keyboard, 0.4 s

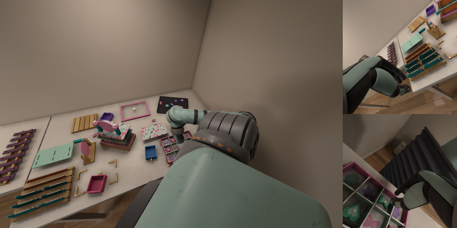R 79 571 256, 0 100 0, 26 0 -96, 2, tips 13 29 105, 13 50 106, 5 36 62. L -466 443 -76, 0 100 0, 59 0 -80, 14, tips 13 -26 105, 17 -52 106, 3 -52 106. Base. Head -59 46. Camera 638, 4 75 67, 100 -5 0

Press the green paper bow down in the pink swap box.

R> f11 s2 q1
